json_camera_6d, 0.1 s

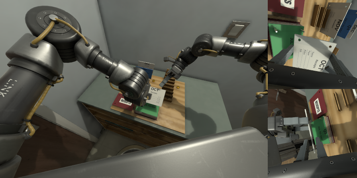R 169 -26 543, -62 75 25, 25 -12 96, 20. L 78 32 555, 34 3 94, 25 -97 -6, 104. Base. Camera 611, 0 -63 -78
{"right": {"position": [0.169, -0.026, 0.543], "rotation": [-0.747, -0.655, 0.116, 0.253, -0.118, 0.960], "gripper": 0.020}, "left": {"position": [0.078, 0.032, 0.555], "rotation": [-0.906, -0.254, 0.339, 0.249, -0.967, -0.057], "gripper": 0.104}, "base": [0.000, 0.000, 0.000]}

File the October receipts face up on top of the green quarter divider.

{"right": {"position": [0.156, -0.046, 0.568], "rotation": [-0.765, -0.642, 0.056, 0.285, -0.259, 0.923], "gripper": 0.020}, "left": {"position": [0.075, 0.043, 0.562], "rotation": [-0.912, -0.233, 0.338, 0.280, -0.955, 0.097], "gripper": 0.094}, "base": [0.000, 0.000, 0.000]}
